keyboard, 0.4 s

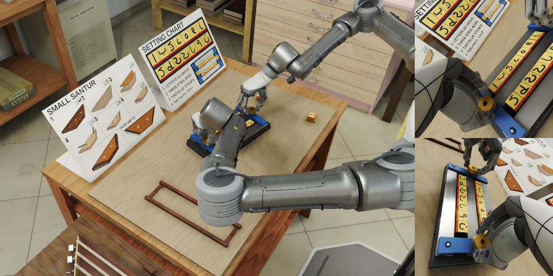R 162 945 1126, 1 100 0, -97 1 -24, 23, tips 15 30 134, 25 69 135, 6 69 135, -11 46 60. L -7 945 968, 0 100 -1, 39 0 -92, 23, tips 15 -31 134, 26 -70 135, 7 -70 135, -11 -47 60. Base. Camera 1843, 0 70 72, 100 0 0

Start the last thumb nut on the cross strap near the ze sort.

R> e19 x15 thumb -1 0 0 L> a1 e34 x15 thumb -1 1 0
